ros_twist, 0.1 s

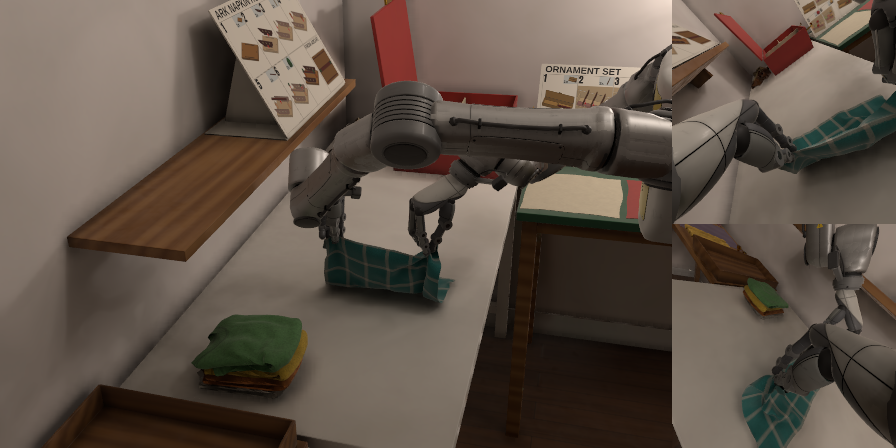R 514 47 150, 5 4 -100, 83 55 7, 0, tips 18 47 134, 27 59 137, 4 51 135, -11 51 132. L 712 68 150, 1 -7 -100, -21 97 -7, 0, tips 18 -45 134, 27 -54 136, 3 -52 134, -11 -50 131. Base. Camera 125 1362 888, 37 -82 -45, -92 -39 -4

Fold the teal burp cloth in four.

right_twist: {linear: {x: -0.012, y: 0.084, z: -0.080}, angular: {x: 0.00, y: 0.04, z: -0.38}}
right_gripper: {position: 0.000}
right_thumb: {thumb_x: 0.000, thumb_y: 0.000, thumb_z: 0.000}
right_index: {index_x: 0.000, index_y: 0.000, index_z: 0.000}
right_middle: {middle_x: 0.000, middle_y: 0.000, middle_z: 0.000}
right_ring: {ring_x: 0.000, ring_y: 0.000, ring_z: 0.000}
left_twist: {linear: {x: -0.007, y: 0.080, z: -0.081}, angular: {x: -0.02, y: 0.00, z: -0.07}}
left_gripper: {position: 0.000}
left_thumb: {thumb_x: 0.000, thumb_y: 0.000, thumb_z: 0.000}
left_index: {index_x: 0.000, index_y: 0.000, index_z: 0.000}
left_middle: {middle_x: 0.000, middle_y: 0.000, middle_z: 0.000}
left_ring: {ring_x: 0.000, ring_y: 0.000, ring_z: 0.000}
cmd_vel: {linear: {x: 0.000, y: 0.000}, angular: {z: 0.00}}
